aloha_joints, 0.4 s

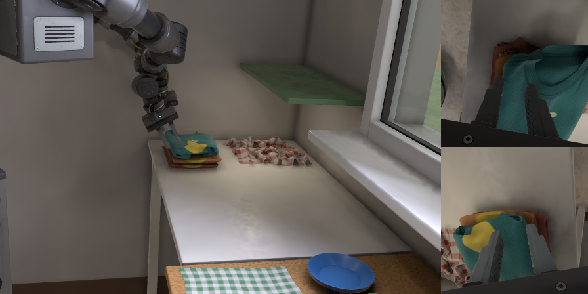R joints 65 -16 -108 51 -74 -40 103, 540 14 839, 40 -25 -88, -76 45 -47, 29. L joints 77 15 -121 65 -39 -3 22, 633 160 842, 23 -15 -96, 82 -50 27, 26. Torso joints 866. Base. Camera -494 -1226 1386, 67 66 -32, 72 -69 8
[1.345, 0.268, -2.104, 1.126, -0.683, -0.056, 0.383, 0.24, 1.138, -0.284, -1.880, 0.897, -1.292, -0.693, 1.801, 0.26, 0.866, 0.000, 0.000, 0.000]

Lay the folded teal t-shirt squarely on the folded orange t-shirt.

[1.349, 0.267, -2.111, 1.125, -0.680, -0.049, 0.387, 0.24, 1.142, -0.284, -1.883, 0.900, -1.294, -0.688, 1.804, 0.26, 0.910, 0.000, 0.000, 0.000]
